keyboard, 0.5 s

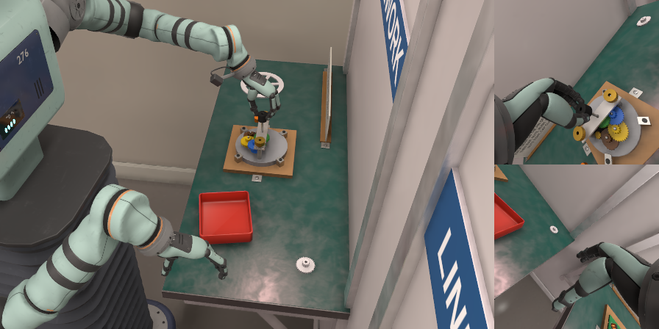R -90 765 513, 0 100 0, 100 0 3, 81, tips 13 -10 103, 18 89 104, 3 90 105. L 45 796 999, 1 100 0, -96 1 27, 17, tips 13 -24 105, 20 -54 105, 5 -53 106. Base. Camera 928, 0 70 72, 100 -1 0

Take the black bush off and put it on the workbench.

L> a16 r13 w42 e5 x15
